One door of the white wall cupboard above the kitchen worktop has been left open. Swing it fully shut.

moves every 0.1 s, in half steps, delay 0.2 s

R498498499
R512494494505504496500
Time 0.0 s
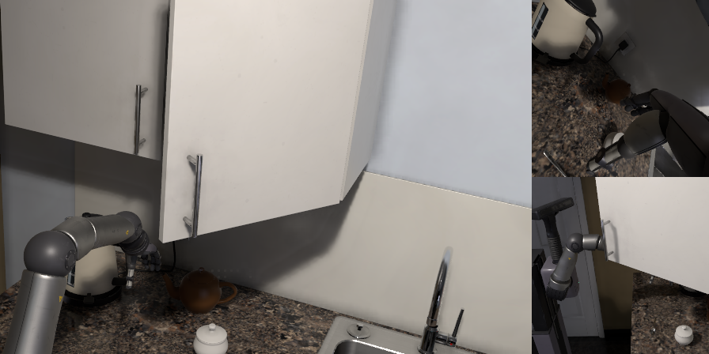C523 R449736634500600500534500594081t513490603i518589604m503590605r489590602e421674543

R534490487515508493500
R556482478524514487500
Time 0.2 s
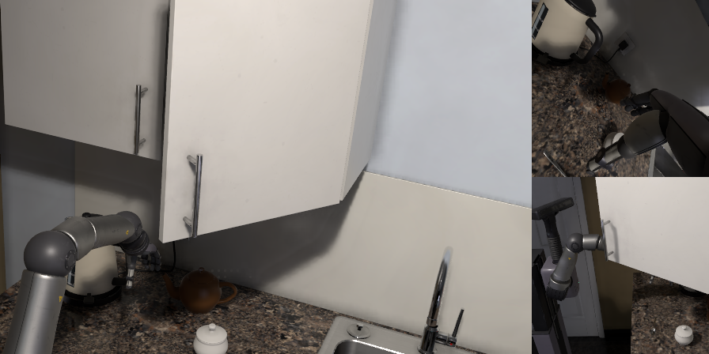C523 R450736634500600500534500594081t513490603i518589604m503590605r489590602e421674543

R572476470531518483500
R579474463535518481500
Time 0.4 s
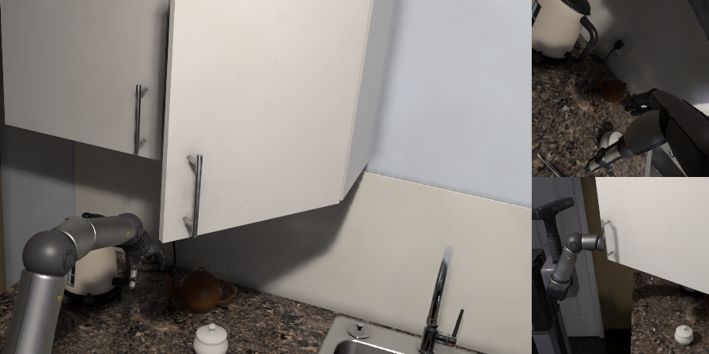C523 R454735633503600506537493592081t513490603i518589604m503590605r489590602e421672540

R582472459536518479500
R581470456538516477500
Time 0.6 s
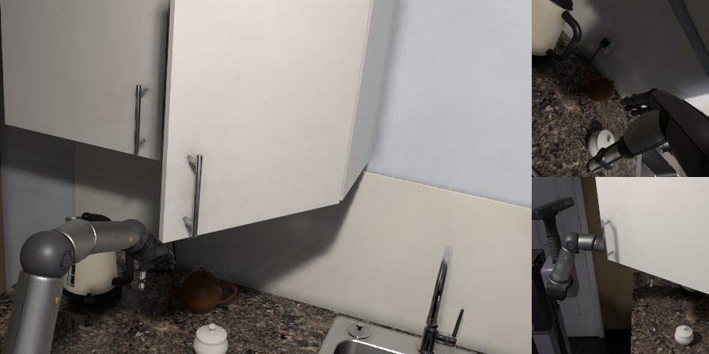C523 R461732630509598516542482589081t513490603i518589604m503590605r489590602e420671537

R580470455538514477500
R576470453538512477500
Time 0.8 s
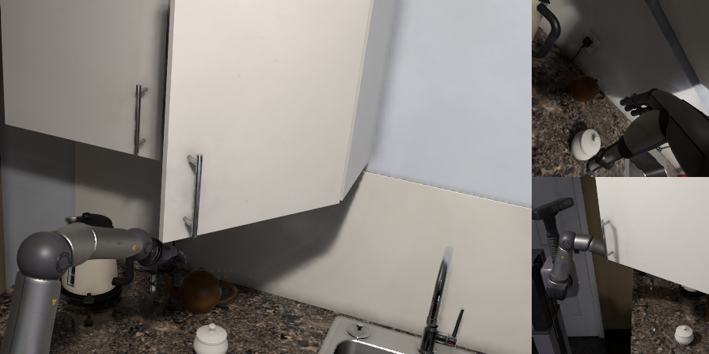C523 R468730627516595526544469584081t513490603i518589604m503590605r489590602e420669533

R573470451537510475500e506492470
R570468448537508475500e484496489
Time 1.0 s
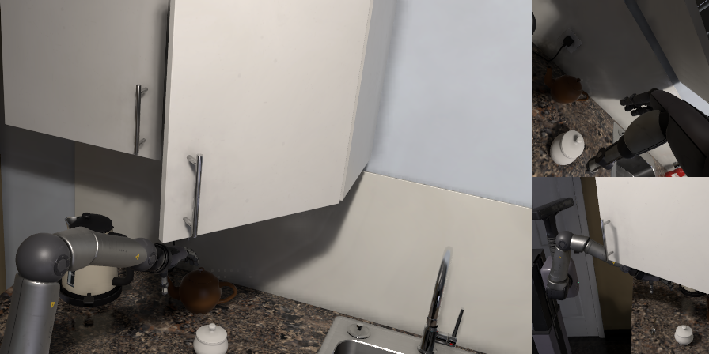C523 R475727624524590536545457578081t513490603i518589604m503590605r489590602e422668530

R563466444537504475500e474498499
R557464439537502475500e482498502
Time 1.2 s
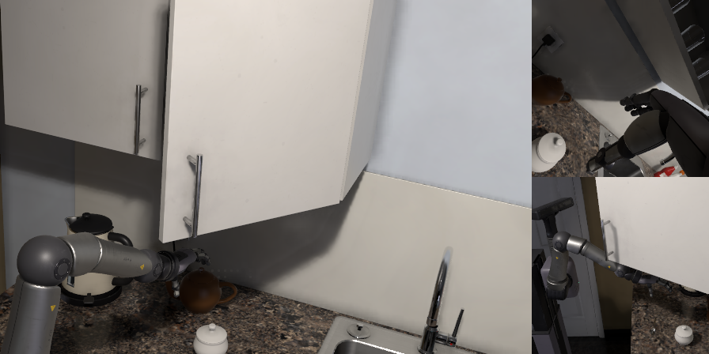C523 R482725619532584544544446572081t513490603i518589604m503590605r489590602e422668528

R554462435539500476500e497498498
R553462430539498476500e512498494
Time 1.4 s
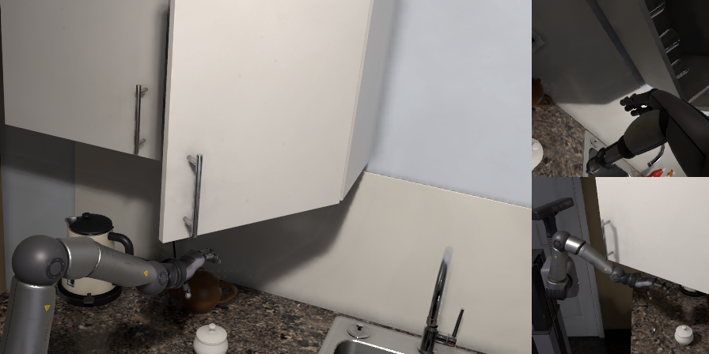C523 R488721615538576553540435565081t513490603i518589604m503590605r489590602e420668528

R551460426539494476500e524500490
R543460423539490476500e532500486
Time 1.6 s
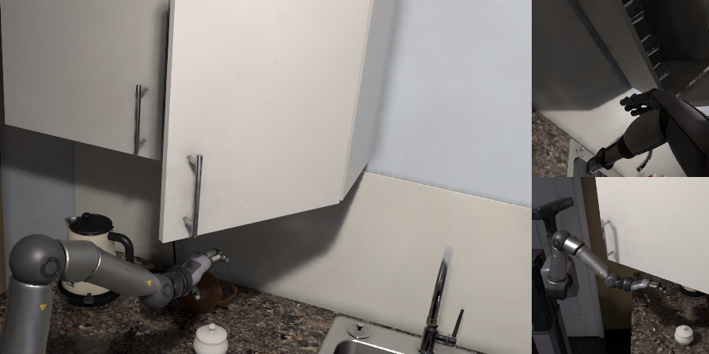C523 R493718609543567561534425557081t513490603i518589604m503590605r489590602e420667527

R539458420539488476500e536502486
R531458417538486477500e537504492
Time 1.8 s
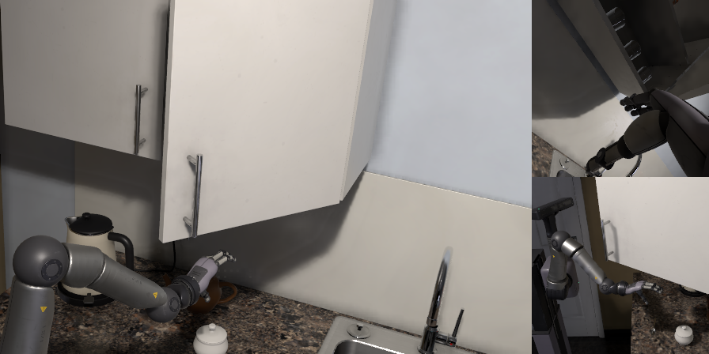C523 R497714603545556569528417549081t513490603i518589604m503590605r489590602e423667526

R526458416538482480500e537508499
R519458413539480483500e538510505
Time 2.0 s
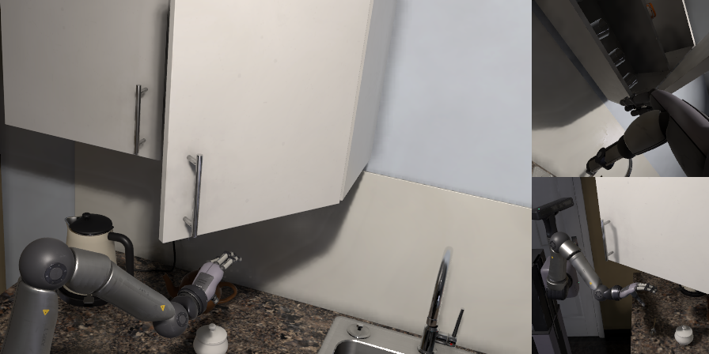C523 R500710596546545577520411540081t513490603i518589604m503590605r489590602e426667525

R514458413539476483500e539512507
R508456411537474485500e540512508
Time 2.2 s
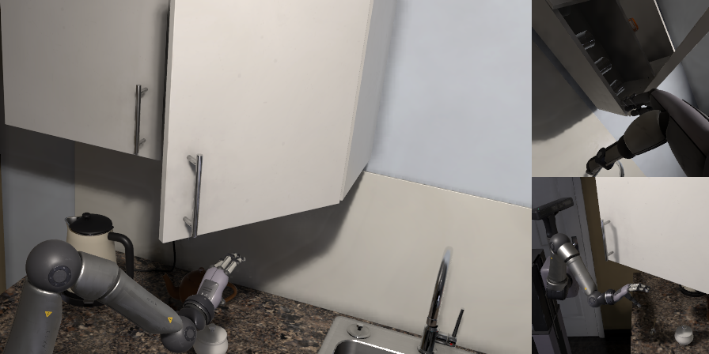C523 R502707589543533584513406531081t513490603i518589604m503590605r489590602e429668525

R504458410535474488500e541514507
R498462418533474491500e538510497
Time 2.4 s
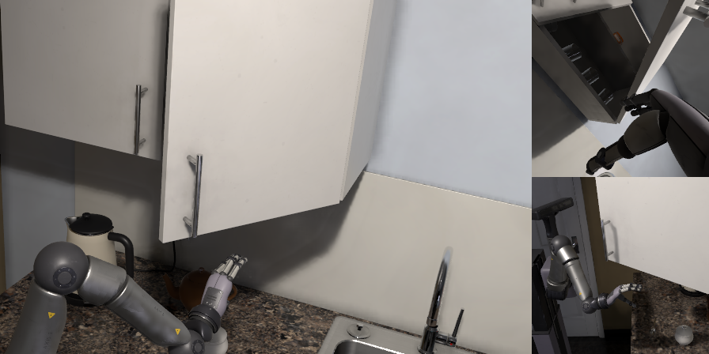C523 R503703582538522590507402521081t513490603i518589604m503590605r489590602e432669526

R495466431528478495500e536506483
R494478452519484496500e526504479
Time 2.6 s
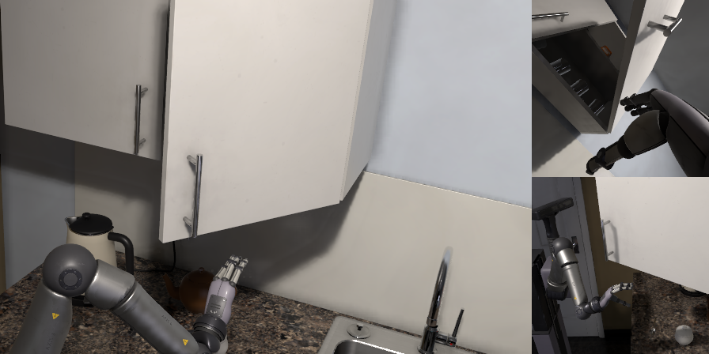C523 R503699574532512594503401512081t513490603i518589604m503590605r489590602e435670526

R495486475
hold
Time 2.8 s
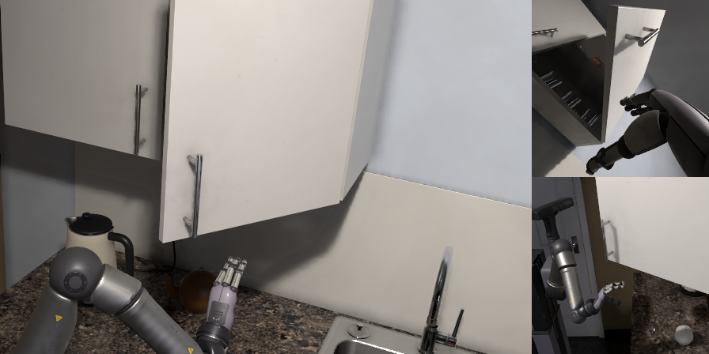C523 R503697569527505596501400505081t513490603i518589604m503590605r489590602e438670524

hold
hold
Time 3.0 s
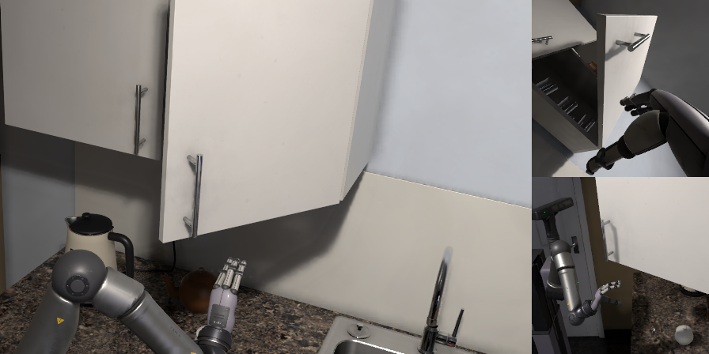C523 R503696568525503597501400503081t513490603i518589604m503590605r489590602e438671523

hold
hold
hold
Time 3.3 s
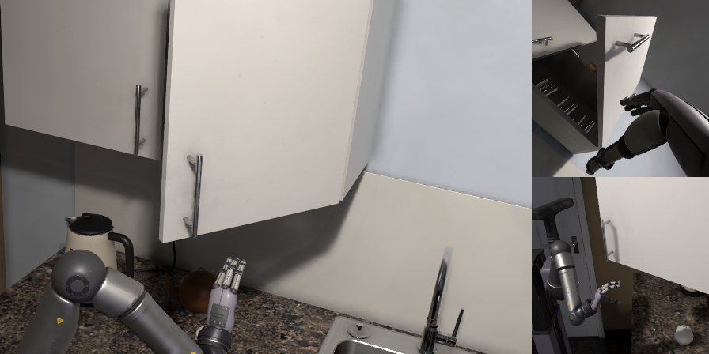C523 R503696568525503597501400503081t513490603i518589604m503590605r489590602e438671523

R496498502
R496496502
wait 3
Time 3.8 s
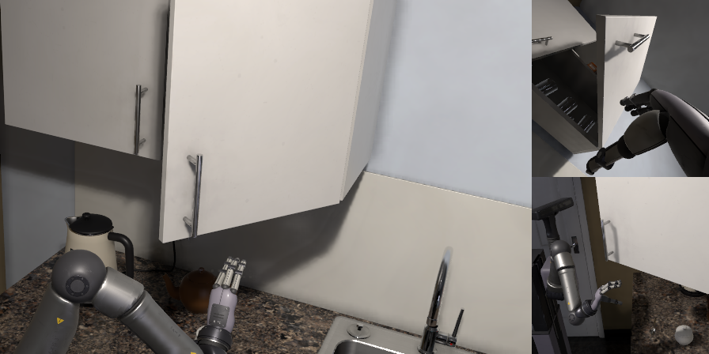C523 R503696568525503597501400503081t513490603i518589604m503590605r489590602e438670523

R497474505e484496506
R498446511e466494525
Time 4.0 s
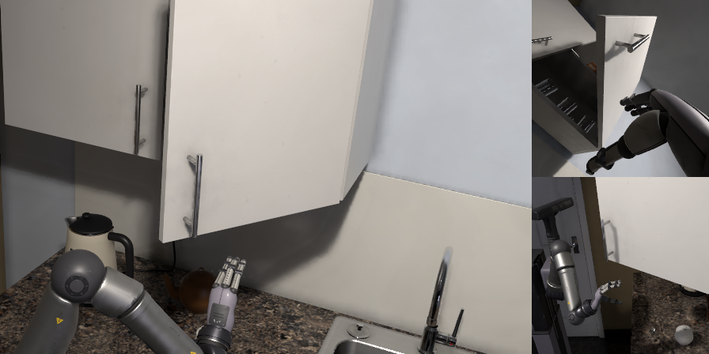C523 R503696568525503597501400503081t513490603i518589604m503590605r489590602e438670523

R492420529e444496549
R487410547e437500563
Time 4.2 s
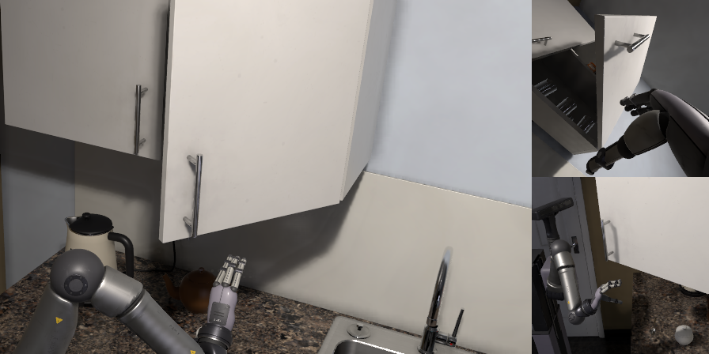C523 R503692569525503597501400503081t513490603i518589604m503590605r489590602e436670524

R478424563e438506564
R474446565e447508548
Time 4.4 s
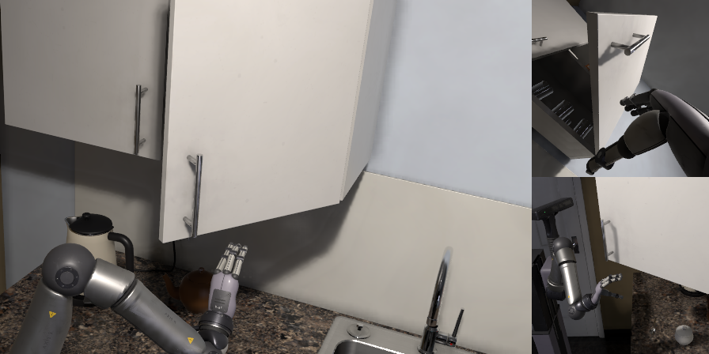C523 R502685572525504597501400503081t513490603i518589604m503590605r489590602e430670529

R469472559e457506534
R466488552e462504523
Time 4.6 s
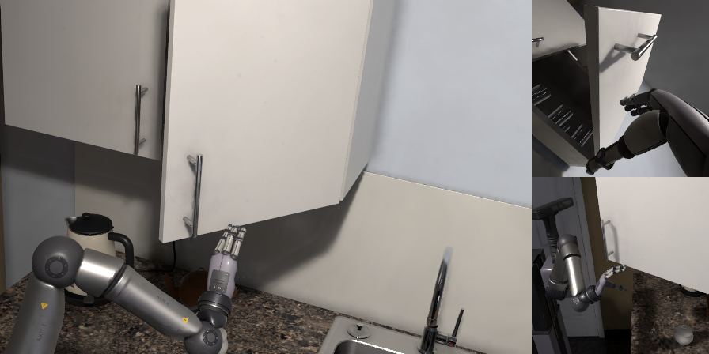C523 R500679578525504597501400504081t513490603i518589604m503590605r489590602e425670534

R457496558500498500500e460504523
R448498576
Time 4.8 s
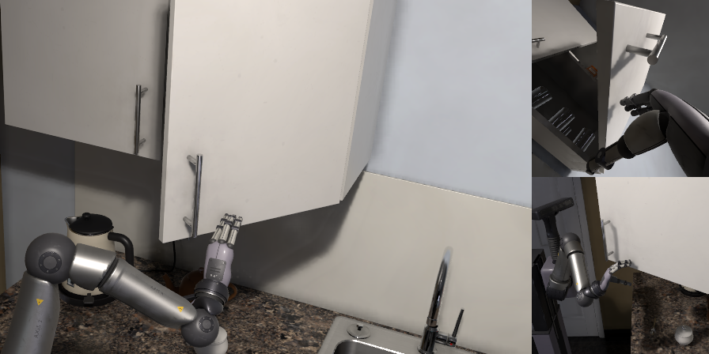C523 R498678582526503597501400503081t513490603i517589604m503590605r489590602e422671536

R441498600497496501500
R438498618496496499500e456514528
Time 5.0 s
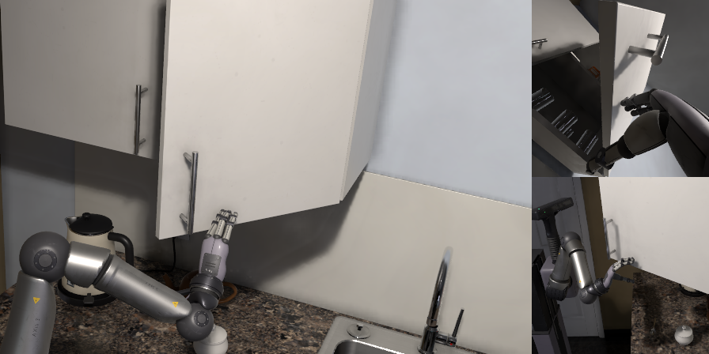C523 R494678587525503597501400503081t513490603i517589604m503590605r489590602e418671539

R444498627496494499500i502500500e468516529
R455500629496494499500
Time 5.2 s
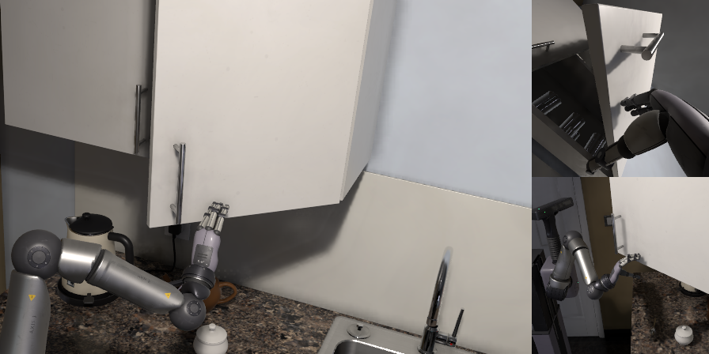C523 R489678597524504597501400504081t513490603i517589604m503590605r489590602e414672541

R467500625497494501500
R476500622497496501500e509520533
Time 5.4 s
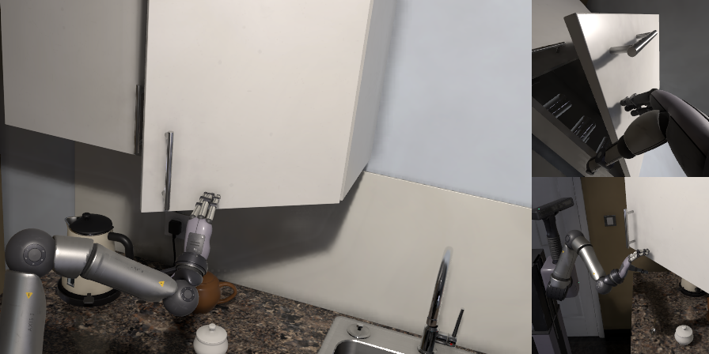C523 R485678608522505597501400505081t513490603i518589604m503590605r489590602e412674544

R486498615497496501500i499500500e525516524
R492498606497496501500
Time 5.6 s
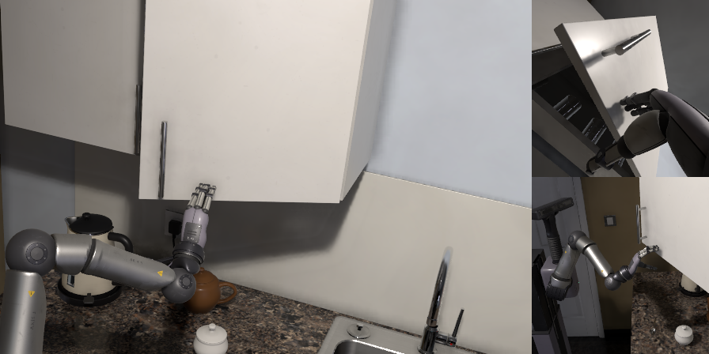C523 R483678618520506598501400506081t513490603i518589604m503590605r489590602e412676547

R502498596497496501500
R506498587
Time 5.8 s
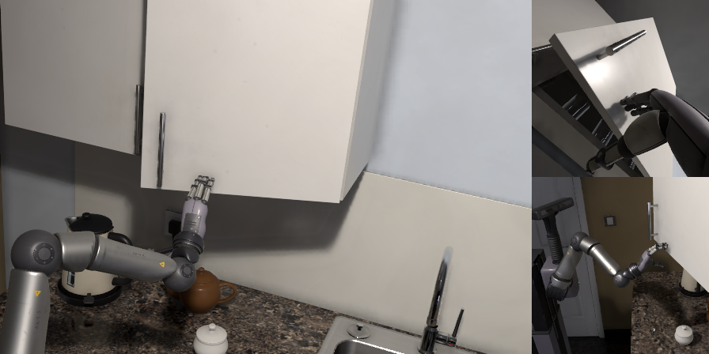C523 R482678628519507598501400507081t513490603i518589604m503590605r489590602e415677549

R508498576
R508498569500498500500
